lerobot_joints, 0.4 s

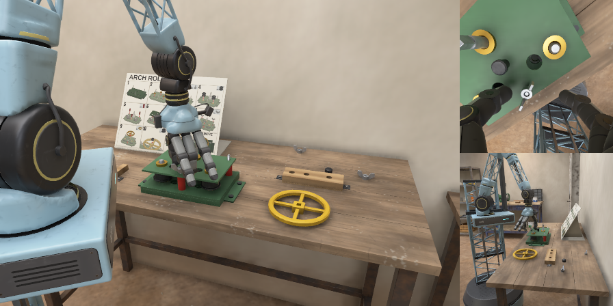R joints -63 17 -16 139 10 25 113, 341 307 107, 1 0 -100, 26 -97 0, 73, tips 0 -50 176, 30 125 157, 0 46 177, -30 125 157. Torso joints 496. Base. Camera 244 -537 510, 24 88 -40, 96 -27 -1
{"j1.pos": -62.8, "j2.pos": 16.7, "j3.pos": -16.5, "j4.pos": 139.1, "j5.pos": 10.5, "j6.pos": 24.5, "j7.pos": 112.6, "grip.pos": 48, "thumb_x.pos": 0.0, "thumb_y.pos": -50.2, "thumb_z.pos": 176.3, "index_x.pos": 30.3, "index_y.pos": 124.5, "index_z.pos": 157.0, "middle_x.pos": 0.0, "middle_y.pos": 46.0, "middle_z.pos": 177.2, "ring_x.pos": -30.3, "ring_y.pos": 124.7, "ring_z.pos": 157.1, "t1.pos": 496.3, "forward.pos": 0.0, "left.pos": 0.0, "turn_left.pos": 0.0}

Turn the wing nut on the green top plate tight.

{"j1.pos": -61.8, "j2.pos": 16.6, "j3.pos": -16.3, "j4.pos": 139.2, "j5.pos": 10.8, "j6.pos": 24.9, "j7.pos": 111.5, "grip.pos": 48, "thumb_x.pos": 0.0, "thumb_y.pos": -49.5, "thumb_z.pos": 175.6, "index_x.pos": 30.3, "index_y.pos": 124.8, "index_z.pos": 156.7, "middle_x.pos": 0.0, "middle_y.pos": 46.6, "middle_z.pos": 177.7, "ring_x.pos": -30.3, "ring_y.pos": 123.9, "ring_z.pos": 157.2, "t1.pos": 496.3, "forward.pos": 0.0, "left.pos": 0.0, "turn_left.pos": 0.0}
